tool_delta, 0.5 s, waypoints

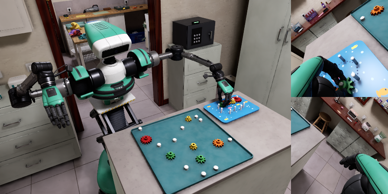R -392 517 722, -1 100 0, 50 0 -87, 96, tips 15 -12 123, 21 106 124, 4 106 125, -13 107 122, -28 104 102. L 432 751 1100, -3 100 -5, -50 2 87, 13, tips 15 -32 124, 24 -61 126, 7 -60 125, -10 -43 56, -22 -42 51. Base. Camera 1665, -4 52 85, 100 7 0

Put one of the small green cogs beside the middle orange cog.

R500500500 L500500503500500500504t500502500i500499500m500497500r500500500l500500500 B500500500
